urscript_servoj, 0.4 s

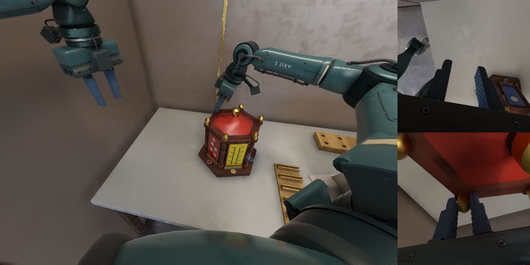R joints 94 66 -91 93 -83 74 -16, 519 -341 200, 24 22 -94, -67 74 0, 18. L joints 116 4 -101 60 116 -96 86, 521 4 331, 0 1 -100, 53 -85 -1, 34. Torso joints 375. Base. Head -28 43. Camera 103 -39 529, 65 -34 -68, -46 -89 0
servoj([1.6482, 1.1581, -1.5883, 1.6289, -1.4468, 1.2974, -0.2784]) # right
rq_move(212) # right
servoj([2.0205, 0.0736, -1.7658, 1.0406, 2.0276, -1.6763, 1.5048]) # left
rq_move(175) # left
set_torso([0.375])
set_base([0.000, 0.000, 0.0000])
set_head([-0.4820, 0.7420])

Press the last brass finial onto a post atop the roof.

servoj([1.6423, 1.1585, -1.5887, 1.6267, -1.4469, 1.2893, -0.2817]) # right
rq_move(177) # right
servoj([2.0196, 0.0728, -1.7661, 1.0390, 2.0273, -1.6763, 1.5041]) # left
set_base([0.000, 0.000, -0.0001])
set_head([-0.4808, 0.7420])
